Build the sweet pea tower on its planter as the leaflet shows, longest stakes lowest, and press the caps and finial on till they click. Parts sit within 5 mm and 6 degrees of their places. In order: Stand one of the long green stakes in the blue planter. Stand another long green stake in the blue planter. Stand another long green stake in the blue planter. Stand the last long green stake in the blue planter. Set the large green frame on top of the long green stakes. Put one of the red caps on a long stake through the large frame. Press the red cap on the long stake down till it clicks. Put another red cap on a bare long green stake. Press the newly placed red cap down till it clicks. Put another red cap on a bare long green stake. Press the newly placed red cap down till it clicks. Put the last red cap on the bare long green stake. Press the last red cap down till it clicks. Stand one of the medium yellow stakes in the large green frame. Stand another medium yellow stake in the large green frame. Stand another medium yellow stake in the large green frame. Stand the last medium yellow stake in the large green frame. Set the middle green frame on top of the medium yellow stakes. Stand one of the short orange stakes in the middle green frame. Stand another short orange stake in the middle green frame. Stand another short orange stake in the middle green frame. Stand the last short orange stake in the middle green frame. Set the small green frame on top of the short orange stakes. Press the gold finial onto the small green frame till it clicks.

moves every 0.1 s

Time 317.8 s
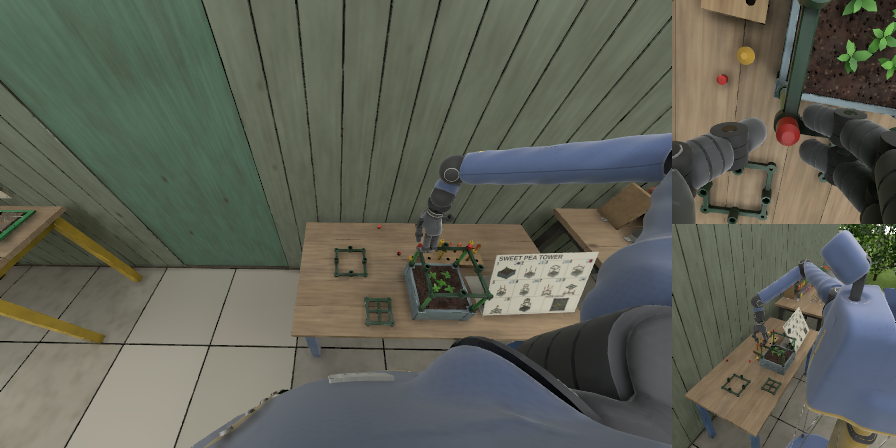C550 R592690387501600498510498401026t500475677i515524678m485524678e667550334

R499491499
R499486497
R500485495
R501489491
R500495485501500500500
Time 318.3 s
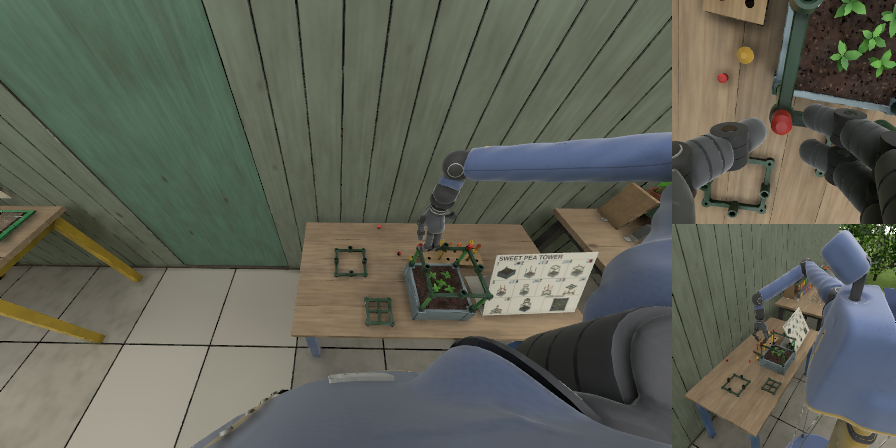C550 R592684385501600498510498401026t500475677i515524678m485524678e670549331

R500498483502500500500
R500499484
R500499489
R499499494500500500500
R499499498
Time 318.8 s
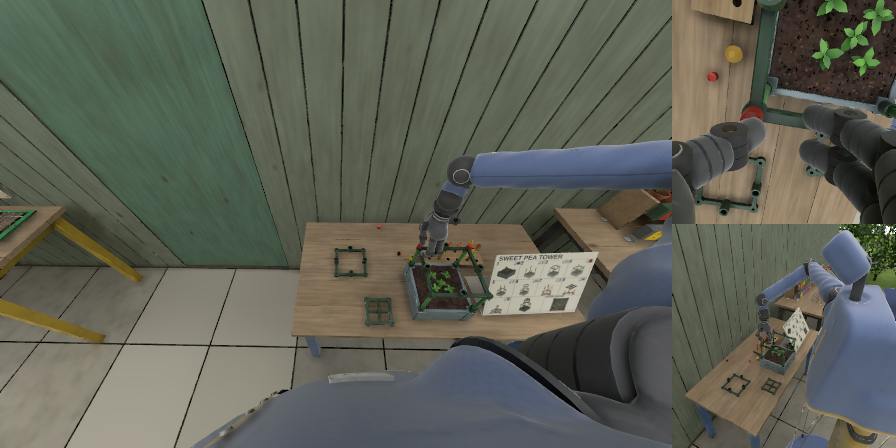C550 R592684379501600500510500400026t500475677i515524678m485524678e673550327

hold
hold
R499500499
R500502499
R500503499
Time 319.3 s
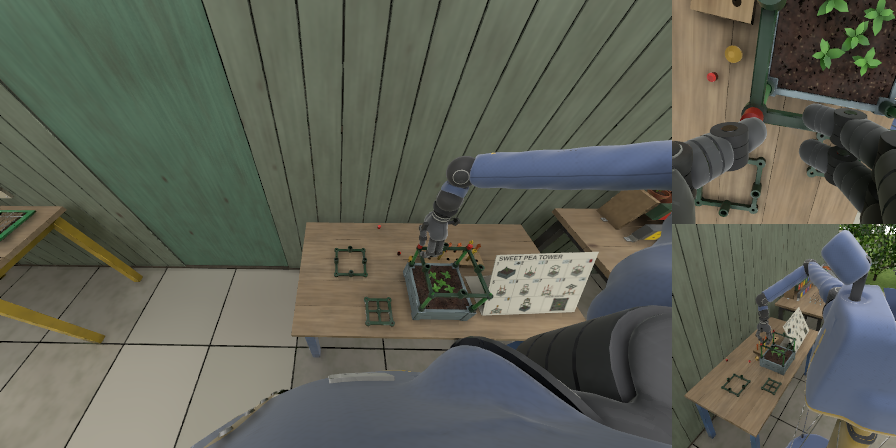C550 R592685379501600500510500400026t500475677i515524678m485524678e673550327

R499504498
R499506498
R500507498
R500508498t500497502
R500510497t500495503
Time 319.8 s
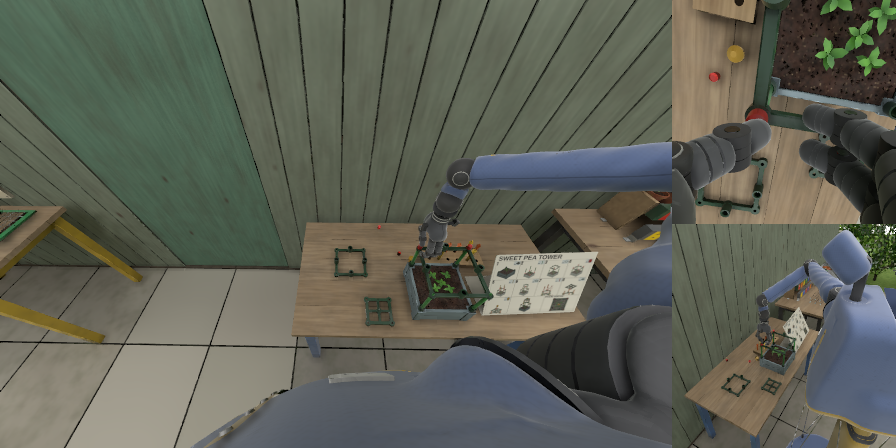C550 R592686380500600502510502400022t500479674i515524678m485524678e673551327

R501511497
R500499499500500500500t500492504
hold
Rt500494503
R499501498t500495502
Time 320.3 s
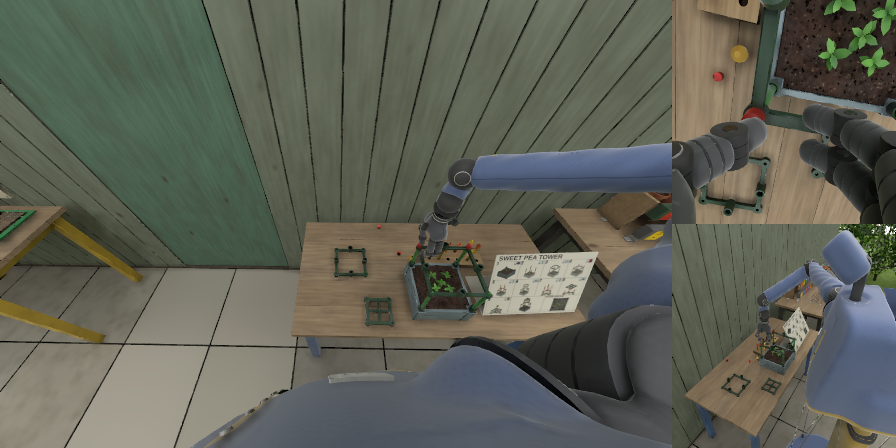C550 R592685380500600503510503401026t500475677i515524678m485524678e673551326

hold
hold
hold
R499495500t500495501i500501500m500501500
R498489503499502500500
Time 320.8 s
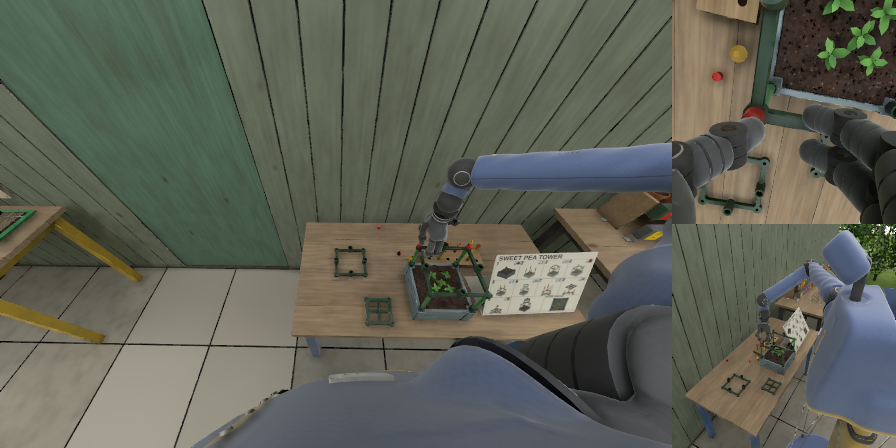C550 R592685380500600503510503401029t500472678i515524678m485524678e673551326

R496485510499505500500t500500499
R493486518500508500500t500503499
R490493527500511500500t500503499
R489502533500514501500t500502499e483499523
R488512539501516501500e479501527
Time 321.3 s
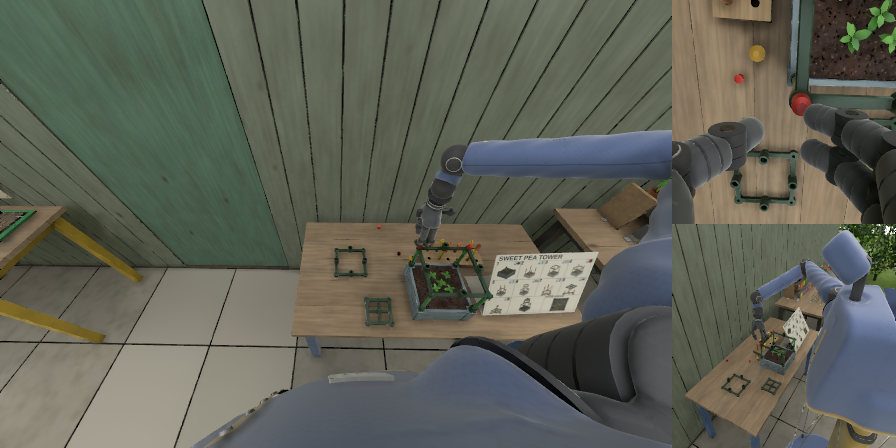C550 R588681392500600502492502400029t500473677i515525678m485525678e668549334

R487520541501517501500
R487526539501517501500
R487529539502516501500
R488531538502516501500
R488531538502516501500e471520525
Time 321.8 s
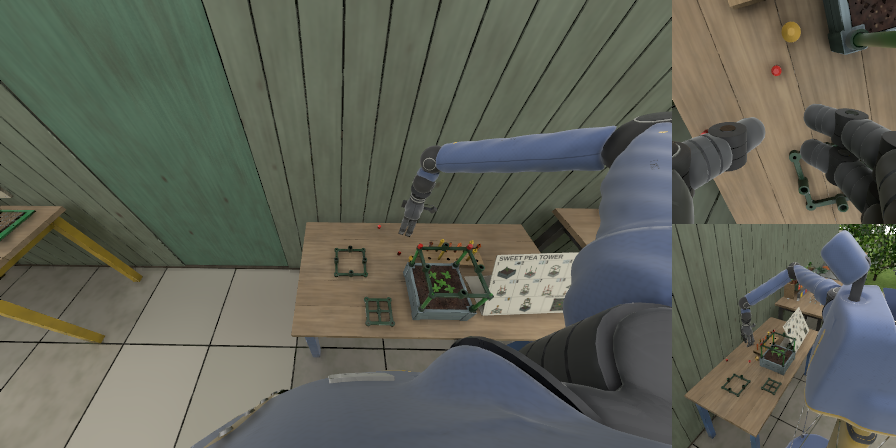C550 R582696415499600503461502408029t500474677i515525678m485525678e653556349

R488531538502516501500e469520525
R488531537501516501500e468524523
R488531538501516501500e467526521
R488531538502516501500e465527521
R488531538502516501500e464529518
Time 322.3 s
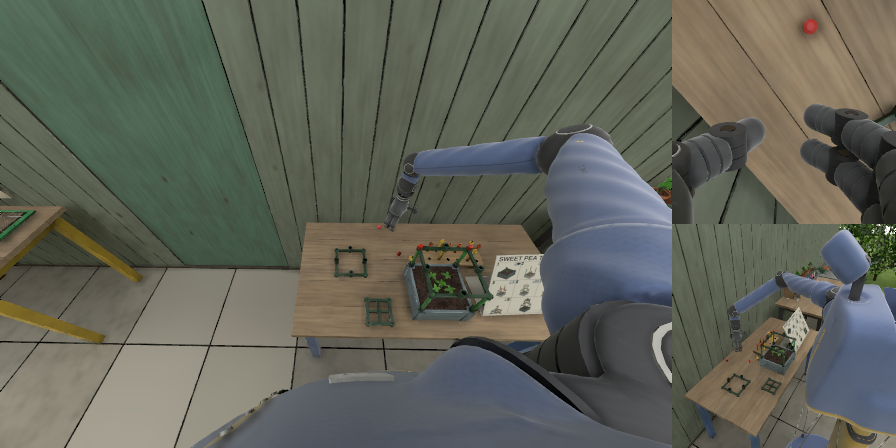C550 R575715437498600503434501425029t500474677i515525678m485525678e634568363

R488531538502516502500e462531517
R487531539502517502500
R488531537502516501500
R489529533502514501500
R491526527501512501500
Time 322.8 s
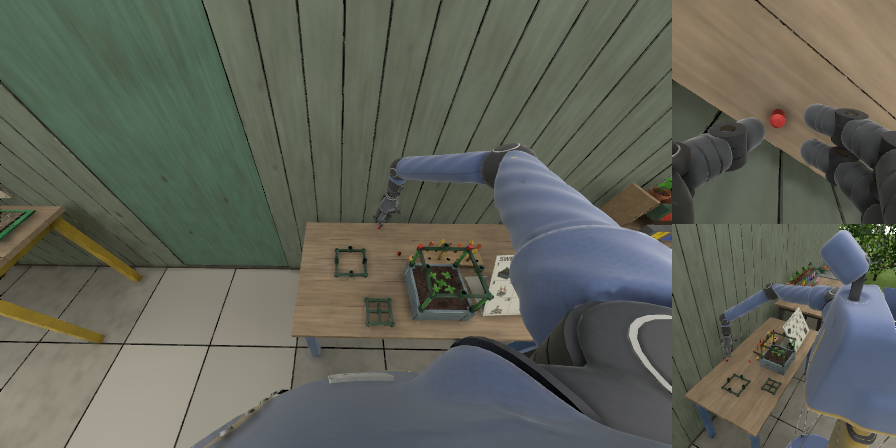C550 R569733458496600505415499447029t500474677i515525678m485525678e611585371

R496521516501507500500
R499514505502503499500
R500506500
hold
hold
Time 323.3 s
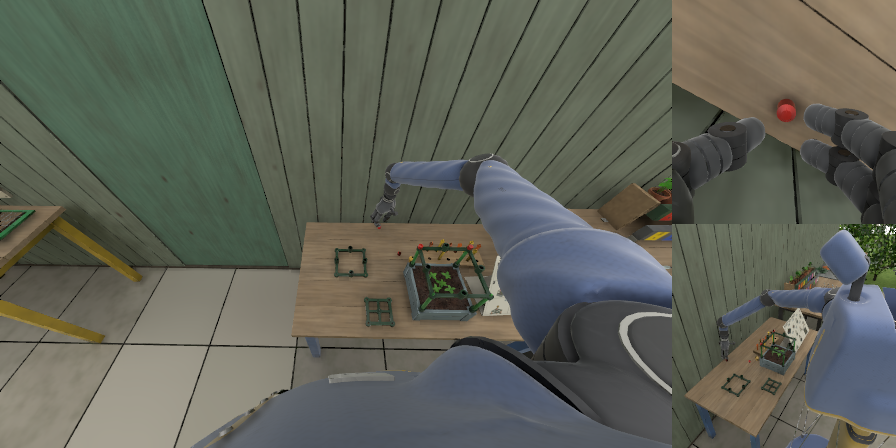C550 R568741463496600506411499454029t500474677i515525678m485525678e603592372

hold
R499503499
R500508499501500500500
R500515498
R500518498501499500500
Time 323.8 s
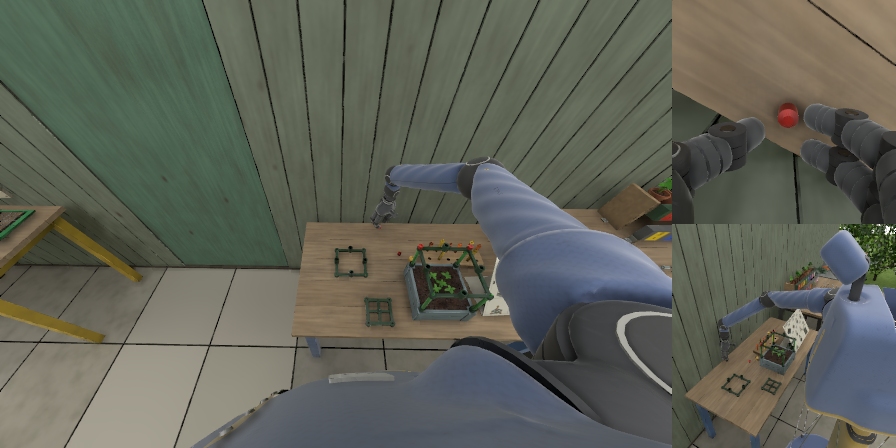C550 R568745463496600507411500454029t500474677i515525678m485525678e601595372

R499515499
R499510499501500499500
R500504499
hold
hold
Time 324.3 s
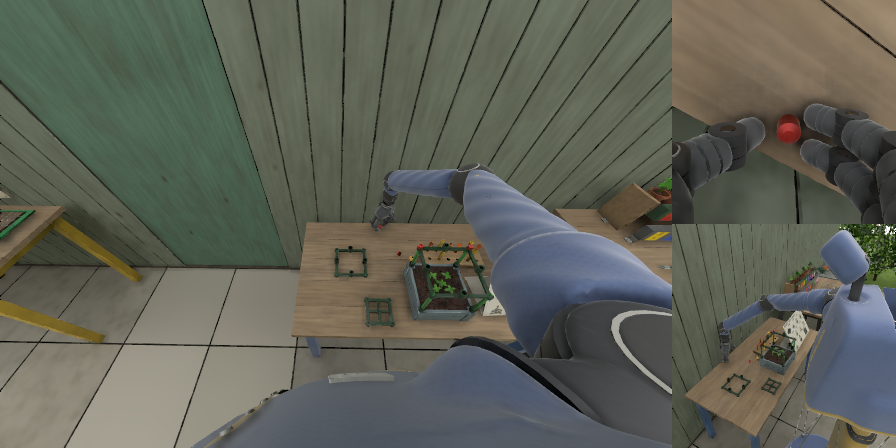C550 R568751463497600508412501453029t500474677i515525678m485525678e598599371

hold
Rt500504500i500495500m500495500
Rt500505500i500494500m500494500
Rt500505500m500494500
Rt500505500i500494500m500494500
Rt500505500i500494500m500494500
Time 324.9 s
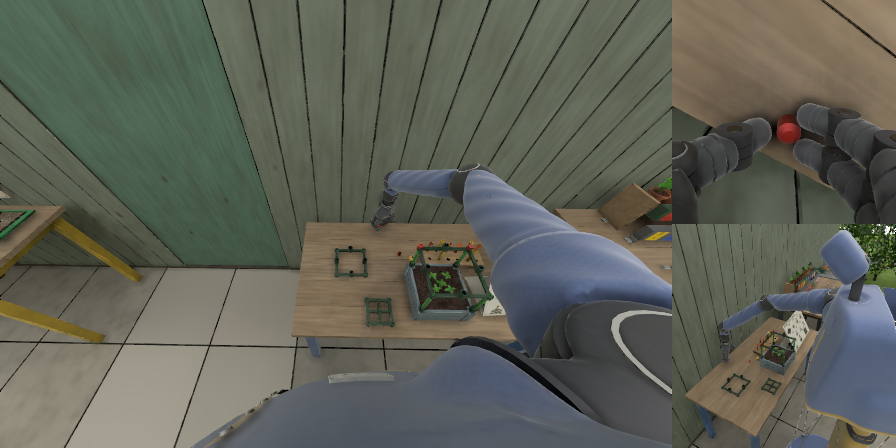C550 R568751463497600508412501453017t500479677i515519678m485518679e598599371

Rt500505500i500494500m500494500
Rt500505500i500494500m500494500
Rt500501500i500499500m500494500
Rt500502499i500497499m500497499
Rt500505498i500495498m500496498
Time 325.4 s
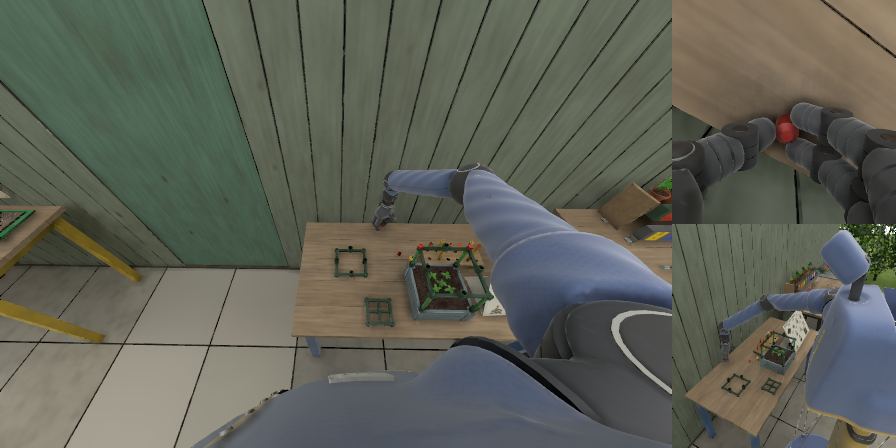C550 R568750463497600508412501453009t500482677i515514679m485512679e598599371

Ri500496498m500498498
Rt500505498
Ri500497499
hold
hold
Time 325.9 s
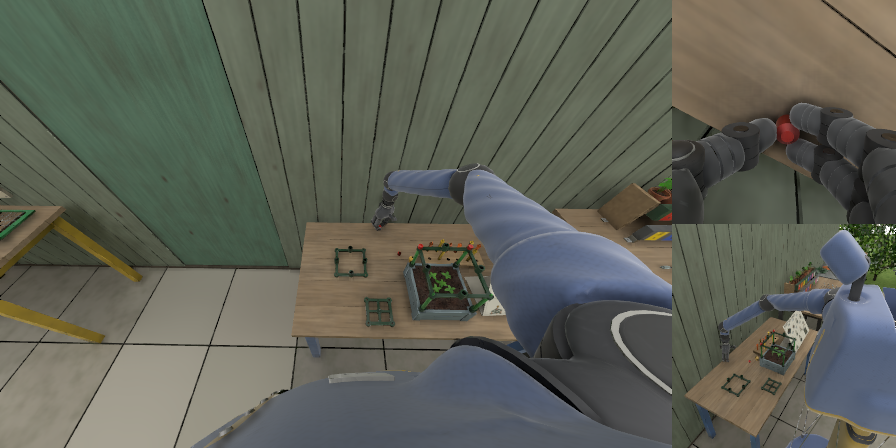C550 R568751463497600508412501453008t500483677i515514678m485513678e598599371

R500491498m500497499
R501482495
R506473488e523481499
R512467478i500496498
R517463470m500496498
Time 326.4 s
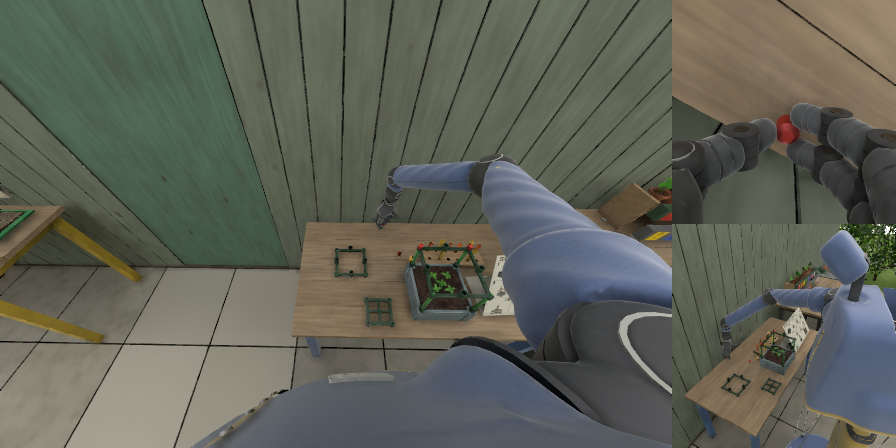C550 R571740458497600508412501453008t500483677i515514678m485513678e612589369

R520464464t500505498
R521464462
R521465462
R521465463e540477479
R521466462e538477477
